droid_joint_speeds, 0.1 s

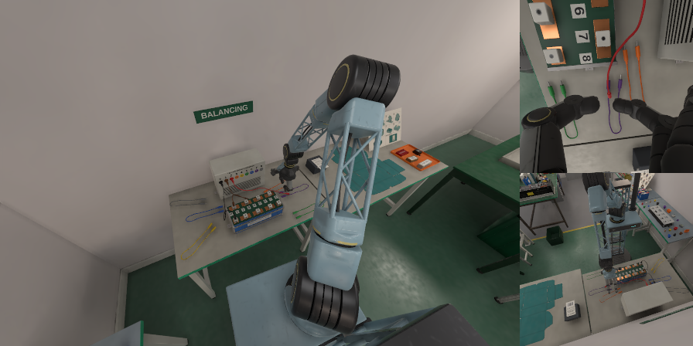R joints 35 38 19 116 -17 25 -3, 630 -190 152, 8 4 -100, 100 -4 8, 19, tips 0 -22 157, 30 125 157, 0 20 160, -30 122 159. Torso joints 599. Camera 17 177 953, 67 -23 -71, -33 -94 0

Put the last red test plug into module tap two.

[-0.20, 0.39, -0.33, -0.28, -0.02, -0.16, 0.59, 0.88, 0.000, 0.000, 0.000, 0.000, 0.000, 0.000, 0.000, 0.000, 0.000, 0.000, 0.000, 0.000, 0.006]
